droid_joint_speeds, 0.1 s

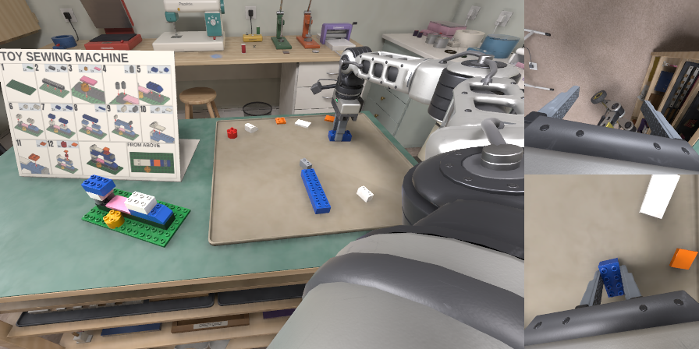R joints 68 84 -74 57 -89 83 -69, 345 -666 24, 0 0 -100, 66 -75 0, 31. L joints 96 99 -85 113 -87 100 -120, 301 471 123, 0 0 -100, 72 -69 0, 110. Torso joints 325. Base. Head -47 42. Camera 97 -61 405, 51 -54 -67, -73 -68 0

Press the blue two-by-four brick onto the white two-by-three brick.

[0.00, 0.00, 0.00, 0.00, 0.00, 0.00, 0.00, 0.81, 0.00, 0.00, 0.00, 0.00, 0.00, 0.00, 0.00, 0.00, 0.000, 0.000, 0.000, 0.00, 0.00, 0.00]
